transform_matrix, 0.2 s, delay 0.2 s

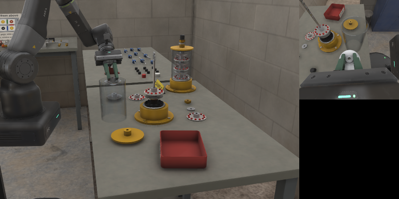R 400 119 136, 22 -68 -70, -95 -31 0, 23. Base. Camera 527 -1110 475, 2 94 -34, 100 -2 0
matrix: 0.221 -0.950 0.220 0.400 -0.667 -0.312 -0.677 0.119 0.712 0.002 -0.702 0.136; gripper: 0.023
base: 0.000 0.000 0.000

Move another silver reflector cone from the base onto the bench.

matrix: 0.223 -0.950 0.220 0.400 -0.671 -0.313 -0.672 0.120 0.707 0.003 -0.707 0.053; gripper: 0.012
